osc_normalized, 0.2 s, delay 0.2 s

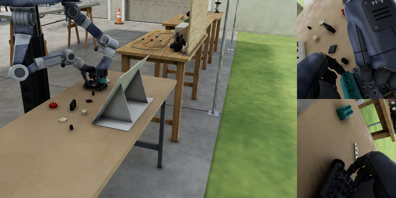R 331 42 34, 42 0 -91, 0 100 0, 38, tips 15 10 124, 15 82 125, 6 44 71, -10 40 63, -21 40 57. L 404 43 65, 0 1 -100, 0 100 1, 38, tips 15 -11 125, 15 -84 125, 6 -45 62, -10 -42 56, -22 -42 51. Base. Camera 1329 -1401 684, -35 85 -40, 92 40 4

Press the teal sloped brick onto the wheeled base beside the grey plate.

[0.000, 0.000, 0.000, 0.000, 0.000, 0.000, 0.51, 0.000, 0.000, 0.000, 0.000, 0.000, 0.000, 0.000, 0.000, -0.008, 0.000, 0.000, -0.007, 0.001, -0.001, -0.006, 0.000, -0.003, -0.009, 0.000, 0.000, 0.000, 0.51, 0.000, 0.000, 0.000, 0.000, 0.000, 0.000, 0.000, 0.000, 0.000, 0.000, 0.000, 0.000, 0.000, 0.000, 0.000, 0.000, 0.000, 0.000]
